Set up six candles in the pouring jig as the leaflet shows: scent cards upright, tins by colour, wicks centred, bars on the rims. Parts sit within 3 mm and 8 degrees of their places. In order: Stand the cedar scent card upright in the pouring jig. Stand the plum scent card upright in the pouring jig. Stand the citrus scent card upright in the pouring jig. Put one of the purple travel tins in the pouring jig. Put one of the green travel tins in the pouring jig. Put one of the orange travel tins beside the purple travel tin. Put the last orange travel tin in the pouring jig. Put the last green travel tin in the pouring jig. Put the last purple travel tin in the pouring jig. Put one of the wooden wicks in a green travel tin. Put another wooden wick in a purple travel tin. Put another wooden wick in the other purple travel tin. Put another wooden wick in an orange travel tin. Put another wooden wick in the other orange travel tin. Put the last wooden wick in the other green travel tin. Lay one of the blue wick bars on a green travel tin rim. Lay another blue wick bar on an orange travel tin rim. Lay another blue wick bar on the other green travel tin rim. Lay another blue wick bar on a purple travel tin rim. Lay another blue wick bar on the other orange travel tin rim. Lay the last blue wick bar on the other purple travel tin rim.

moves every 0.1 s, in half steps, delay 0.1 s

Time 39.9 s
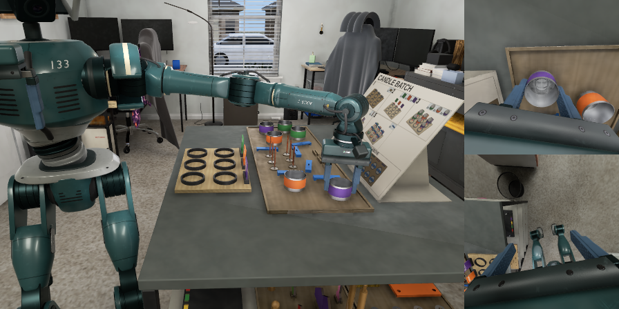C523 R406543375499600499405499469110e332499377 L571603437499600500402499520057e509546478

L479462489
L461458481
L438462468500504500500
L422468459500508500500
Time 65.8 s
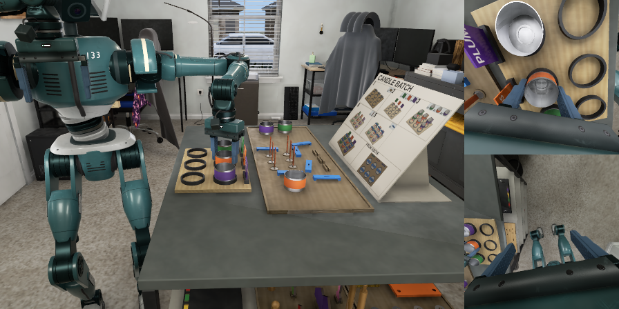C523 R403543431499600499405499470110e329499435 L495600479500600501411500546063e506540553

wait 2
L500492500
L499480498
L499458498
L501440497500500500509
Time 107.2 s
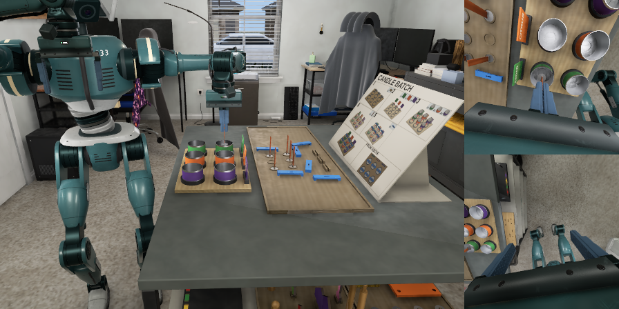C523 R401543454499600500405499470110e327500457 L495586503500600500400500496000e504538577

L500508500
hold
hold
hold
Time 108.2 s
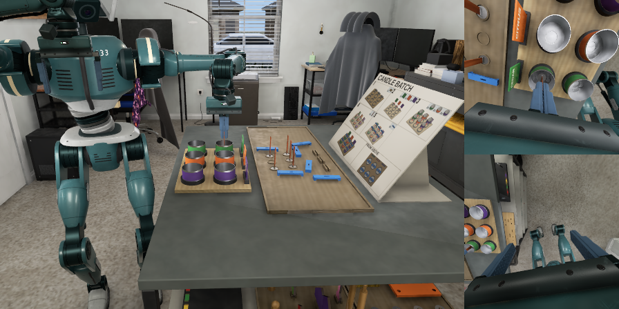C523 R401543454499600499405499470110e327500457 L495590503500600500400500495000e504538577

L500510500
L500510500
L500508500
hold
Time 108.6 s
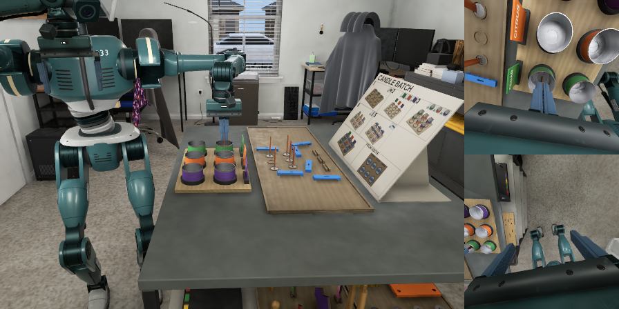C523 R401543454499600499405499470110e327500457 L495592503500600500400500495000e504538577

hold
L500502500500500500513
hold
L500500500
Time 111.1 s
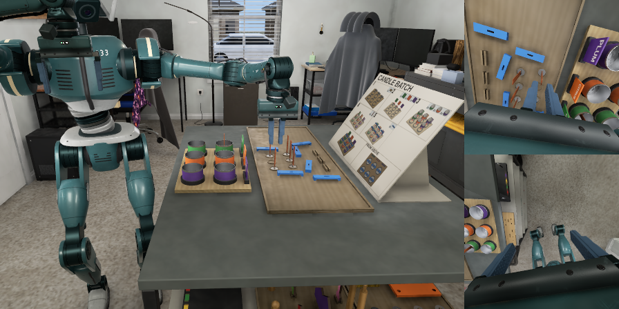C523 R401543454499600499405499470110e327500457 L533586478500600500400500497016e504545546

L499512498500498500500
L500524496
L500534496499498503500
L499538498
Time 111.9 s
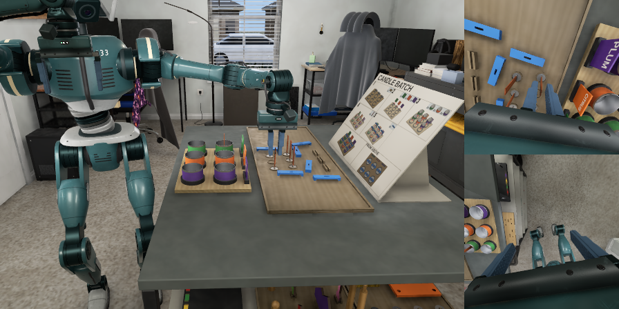C523 R401543454499600499405499470110e327500457 L533595478499600499400499495016e504547546

hold
L500500500500500500484
hold
hold
hold
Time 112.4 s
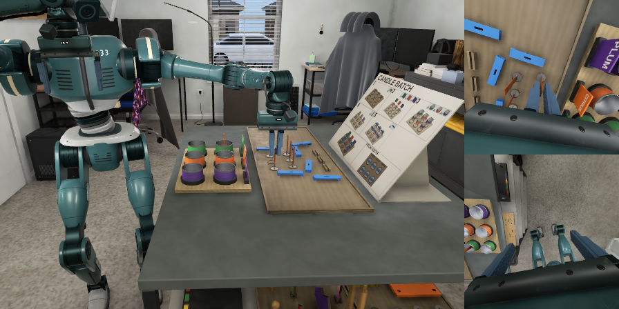C523 R401543454499600499405499470110e327500457 L533595478499600499400499495005e504547546

hold
hold
L500486500
L500470500
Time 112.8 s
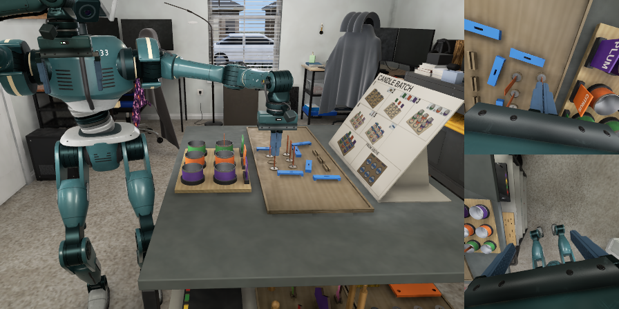C523 R401543454499600499405499470110e327500457 L533595478499600499400499495000e504547546

L500448500
L497432499
L480420493
L458422484
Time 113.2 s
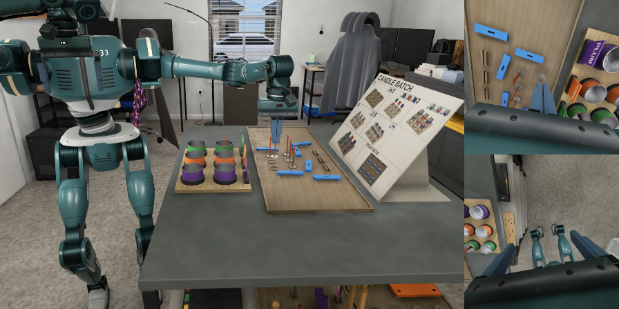C523 R401543454499600499405499470110e327500457 L533583477499600499400499495000e504545545

L430448473
L410478466
L400498463
L400502463499500498500e494500474
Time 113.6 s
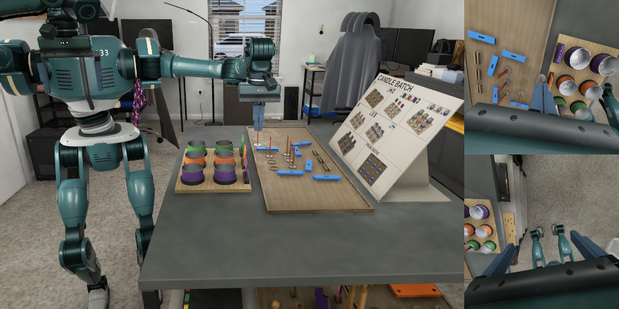C523 R401543454499600500405499470110e327500457 L517573471499600499400499496000e503542541

L398500462e494488472
L398498462e491486465
L399500461e488488464
L402504463e485488454
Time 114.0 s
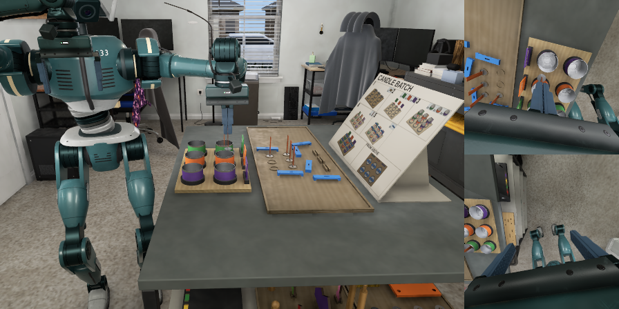C523 R401543454499600499405499470110e327500457 L495573463500600499400500496000e502541536

L403512465
L412526467500500500500
L439550476
L468568489
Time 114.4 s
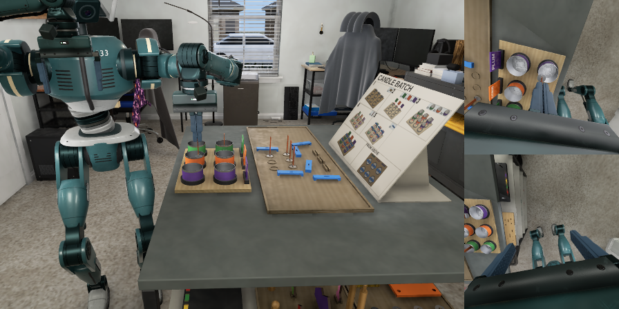C523 R401543454499600500405499470110e327500457 L476577456500600500400500496000e498541526

L490560497
L497542499
L500520500
L500506500
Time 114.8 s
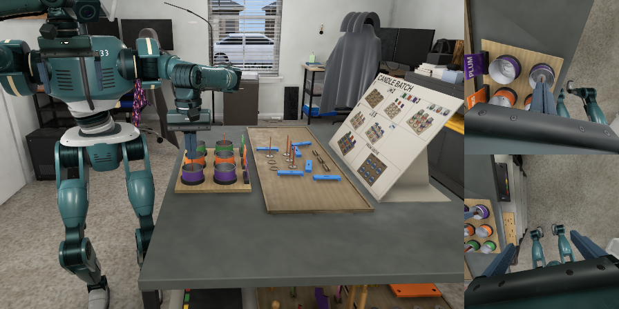C523 R401543454499600499405499470110e327500457 L473589455500600500400500495000e497546525

hold
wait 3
L502504499501500502500
L501508497
L499510498
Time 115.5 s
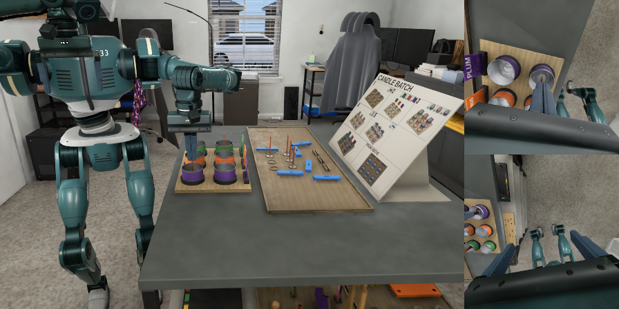C523 R401543454499600499405499470110e327500457 L474589455499600500400499495000e497546525

L500510500
L500510500
L500510500
L500510500
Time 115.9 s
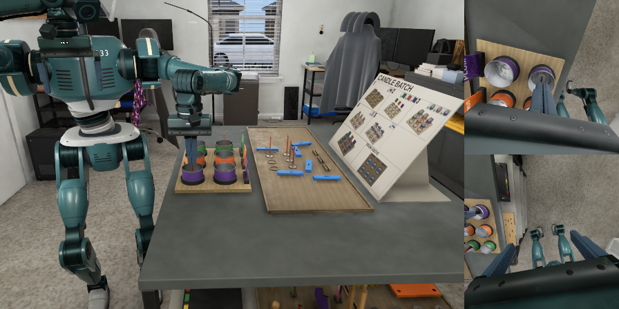C523 R401543454499600499405499470110e327500457 L474592455499600500400499495000e497547525

L500508500
hold
hold
L500502500500500500513
hold
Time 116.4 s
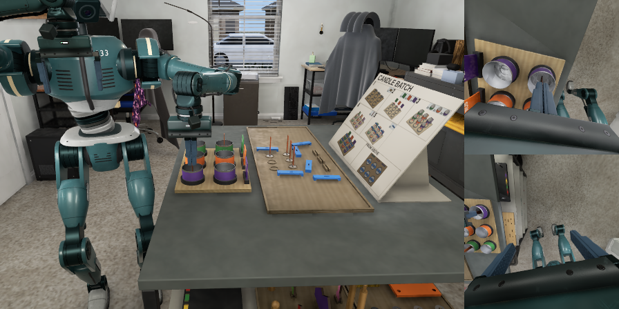C523 R401543454499600499405499470110e327500457 L473593455499600500400499495000e497547525

hold
hold
L500492500
L500480500
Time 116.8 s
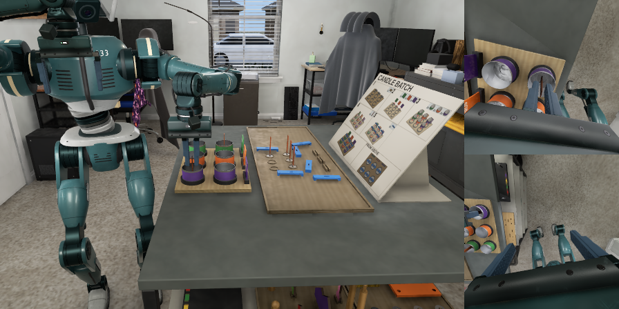C523 R401543454499600499405499470110e327500457 L473593455499600500400499495013e497548525

L503462501
L507444506
L526442522500500500503
L553454542
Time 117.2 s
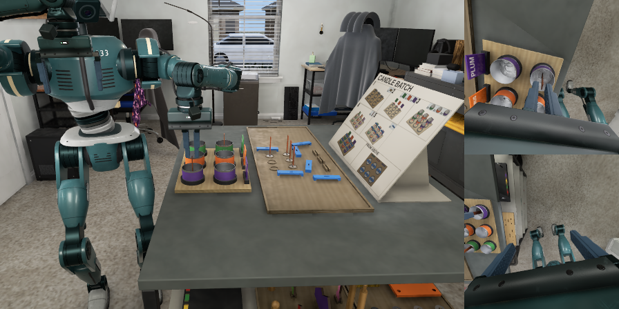C523 R401543454499600500405499470110e327500457 L474585455499600500400499496013e497545525

L574472557
L581486565
L582496567
L582498567
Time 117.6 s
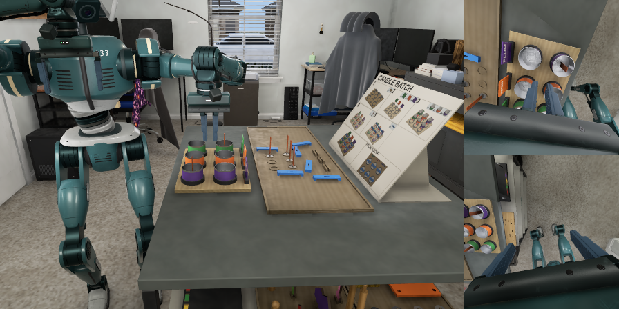C523 R401543454499600500405499470110e327500457 L488578466499600499400499496016e502542538

L584498568
L584498568
L583498567502502499500
L583498567
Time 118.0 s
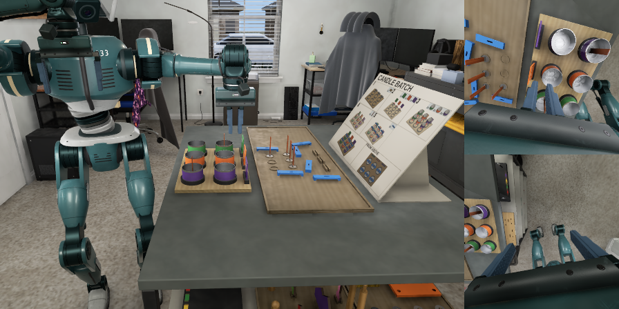C523 R401543454499600500405499470110e327500457 L505578481499600499400499496016e505541554

L581500565
L582500567
L578510562
L562526551
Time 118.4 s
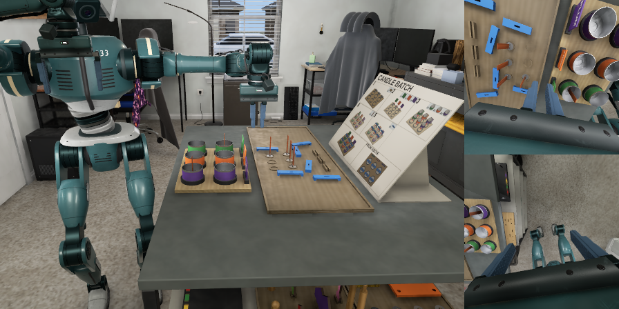C523 R401543454499600500405499470110e327500457 L523577495500600500400500497016e505539566

L541538534
L521538516
L506526504
L500512500
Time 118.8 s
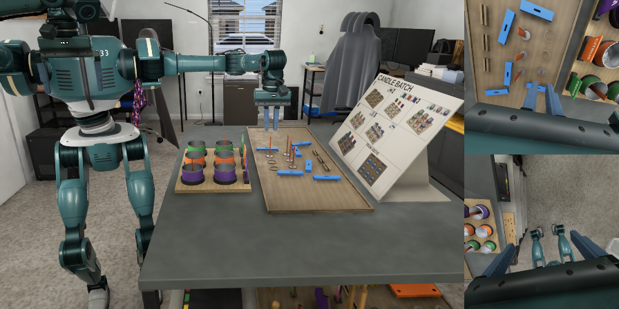C523 R401543454499600499405499470110e327500457 L533584503500600500400500497016e505539572

hold
hold
hold
hold
L499512498
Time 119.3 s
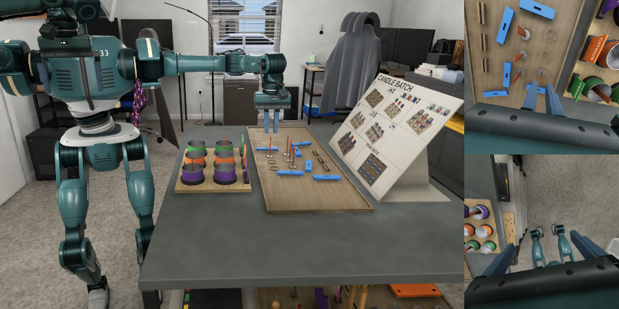C523 R401543454499600499405499470110e327500457 L533585503500600500400500497016e505539572

L499524498501498502500
L500534500
L500536500
L500530500
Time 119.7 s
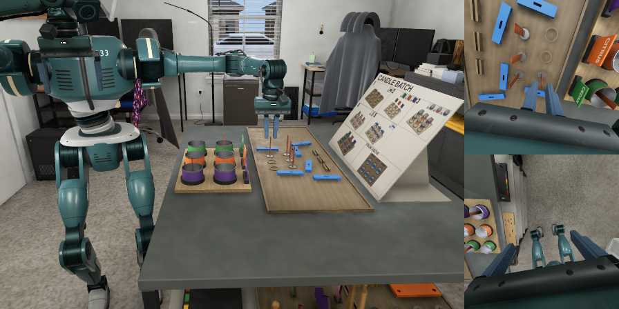C523 R401543454499600499405499470110e327500457 L533591503499600500400499496016e505540572

L500520500
hold
hold
hold
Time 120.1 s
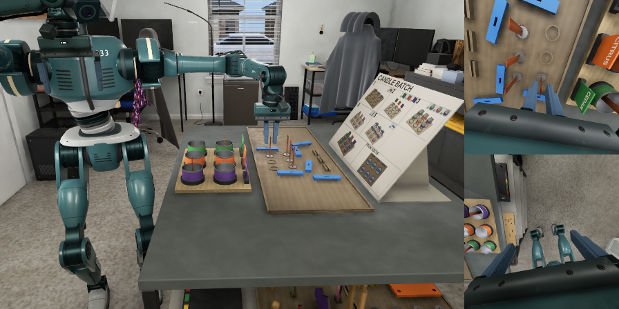C523 R401543454499600499405499470110e327500457 L533594503499600500400499496016e505540572

L500500500500500500484
hold
hold
hold
hold
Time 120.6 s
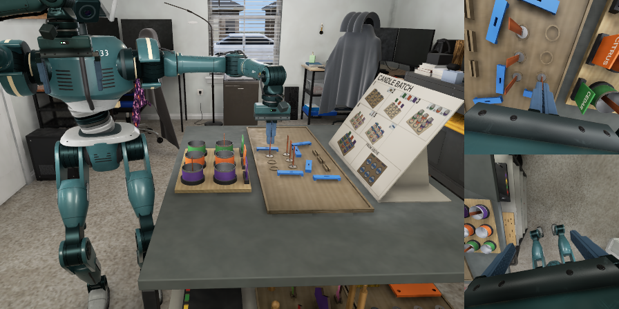C523 R401543454499600499405499470110e327500457 L533594503499600500400499496001e505540572

hold
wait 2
L499486498
L499466498
L500442500
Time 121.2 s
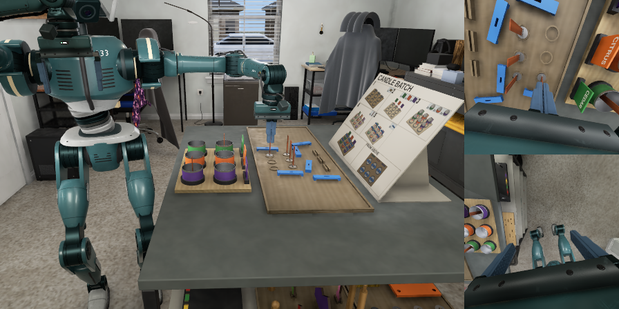C523 R401543454499600499405499470110e327500457 L533592503499600500400499496000e505540572

L496424495
L482420475
L462430450e507494452
L445456429e507496440
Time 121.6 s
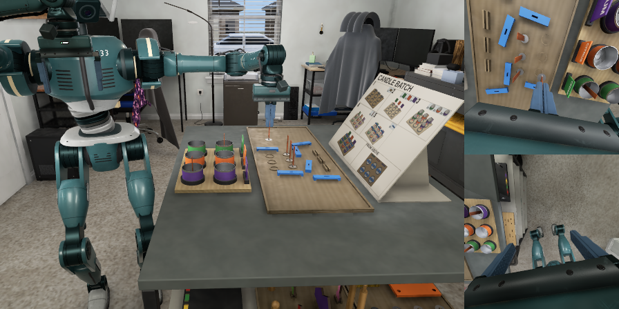C523 R401543454499600499405499470110e327500457 L530577499499600500400499496000e505539569

L434482416
L430498411499500498500
L429500410
L429500410499500498500
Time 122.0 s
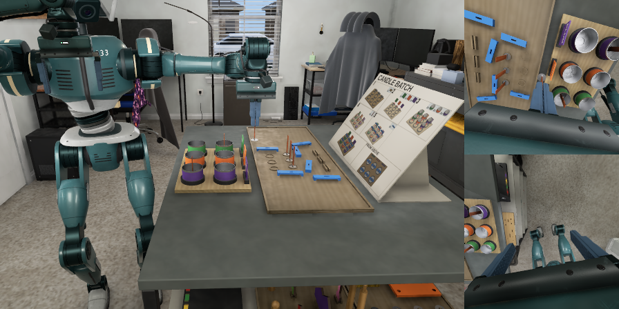C523 R401543454499600499405499470110e327500457 L516573481500600500400500496000e506539555

L430502411
L430508413
L436520417499500498500
L454546443
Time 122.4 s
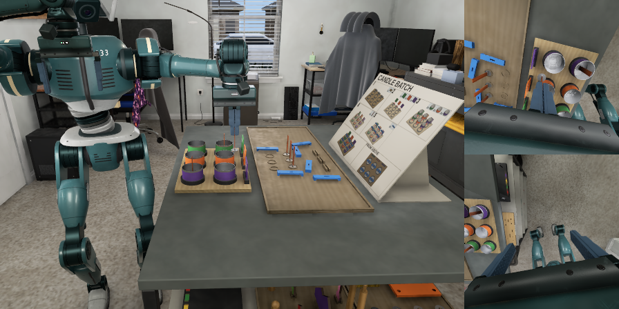C523 R401543454499600499405499470110e327500457 L501575463500600500400500496000e502541536

L473568468
L491566488
L499548496
L500524500
